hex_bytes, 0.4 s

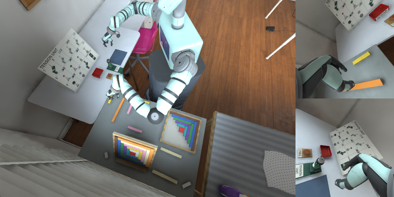R -320 808 836, 1 100 0, -97 1 -25, 18, tips 12 18 105, 12 61 106, 6 36 62. L -231 841 377, 17 97 -15, 98 -15 11, 19, tips 13 -17 104, 13 -61 105, 5 -37 63. Base. Camera 940, 0 91 41, 100 0 0

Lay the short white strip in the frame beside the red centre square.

800800800800800800C6380080080080080080080080080029F6AC92684C5B26DEC3E800800800800800800800800800800800800
